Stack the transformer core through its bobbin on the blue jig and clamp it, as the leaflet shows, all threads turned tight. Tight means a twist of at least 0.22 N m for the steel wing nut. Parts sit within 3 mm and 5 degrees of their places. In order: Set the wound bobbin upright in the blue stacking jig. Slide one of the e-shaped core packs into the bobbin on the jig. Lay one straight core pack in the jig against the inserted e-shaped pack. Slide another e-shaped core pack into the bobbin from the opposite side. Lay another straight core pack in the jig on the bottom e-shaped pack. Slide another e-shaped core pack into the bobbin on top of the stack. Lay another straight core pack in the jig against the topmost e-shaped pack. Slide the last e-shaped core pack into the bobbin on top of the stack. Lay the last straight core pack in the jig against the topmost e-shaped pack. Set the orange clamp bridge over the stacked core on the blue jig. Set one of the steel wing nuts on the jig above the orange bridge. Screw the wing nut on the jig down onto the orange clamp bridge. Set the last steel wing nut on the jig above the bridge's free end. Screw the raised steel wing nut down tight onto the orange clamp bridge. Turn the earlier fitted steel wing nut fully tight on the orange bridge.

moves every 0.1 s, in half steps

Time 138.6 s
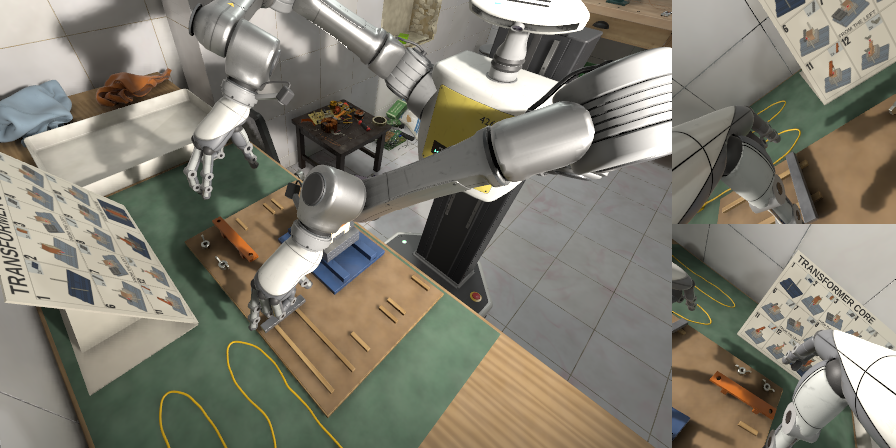C548 R449606378500600500428500431104t509491633i526611635m507611635r489544571e469545482 L477634324498600500568501573074t509510633i516388634m507453580r489457571e575542328

hold
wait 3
R506498498
hold
hold
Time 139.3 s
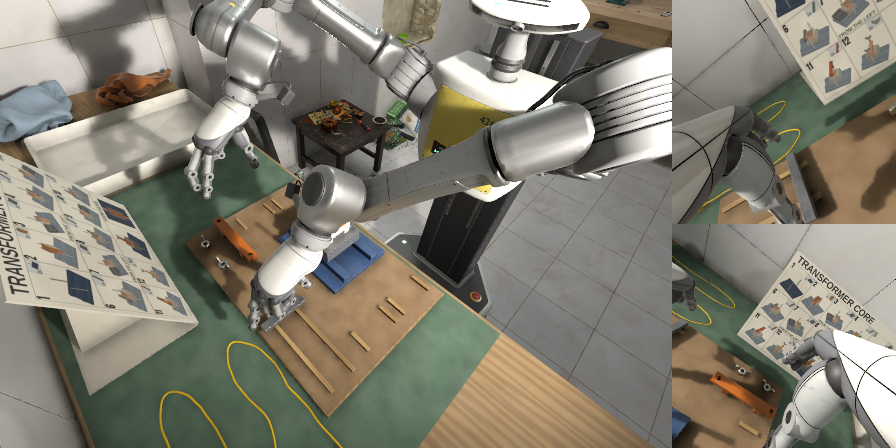C548 R449606377500600500428500431104t509491633i526611635m507611635r489544571e469545482 L477634324498600500568501573074t509510633i516388634m507453580r489457571e575542328

hold
L504510500
L504524500
L503532498
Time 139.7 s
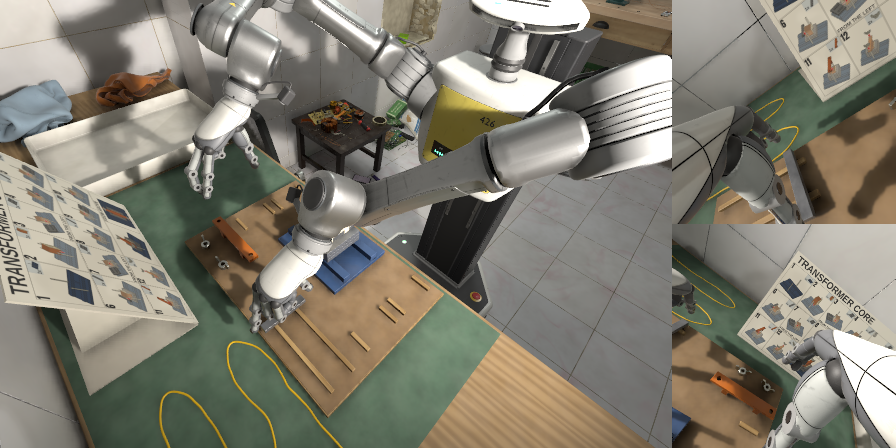C548 R449606377500600500428500431104t509491633i526611635m507611635r489544571e469545482 L477638324499600500568501573074t509510633i516388634m507453580r489457571e574543327

L503532498e485520498
L504526500
L503518501
L503508501
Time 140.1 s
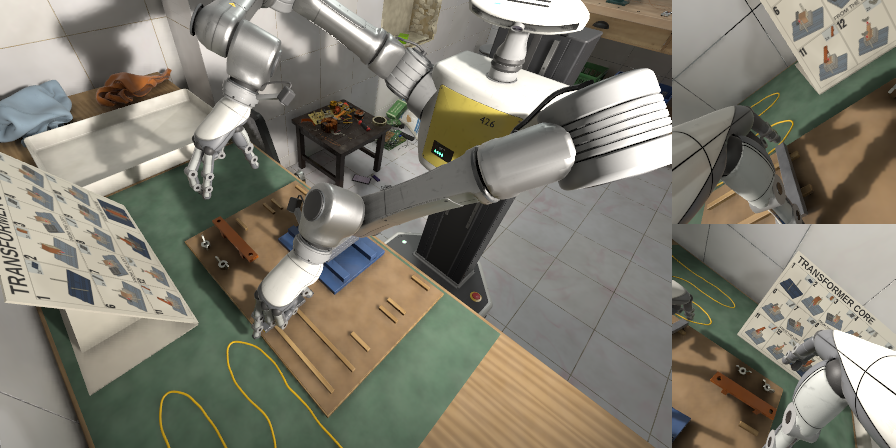C548 R449606378500600500428500431104t509491633i526611635m507611635r489544571e469545482 L477643324499600500568501573074t509510633i516388634m507453580r489457571e572546327

hold
hold
L503500498t500497501i500503501
Lt501495501i500505501
L502500499
